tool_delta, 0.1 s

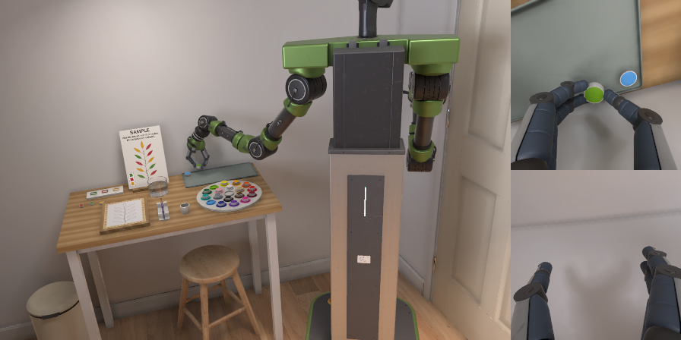R 702 590 2180, 20 13 97, 3 -99 12, 126, tips 0 -75 146, 12 74 147, -12 74 147. L -349 887 2155, -2 100 7, -99 -3 13, 21, tips 0 19 144, 12 -19 146, -12 -20 146. Base. Camera 1746, -3 40 92, 100 7 0

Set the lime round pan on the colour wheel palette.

R500500500500500500500t500500500i500500500m500500500 L551468492500500500485t500489496i500508498m500510497 B500500500
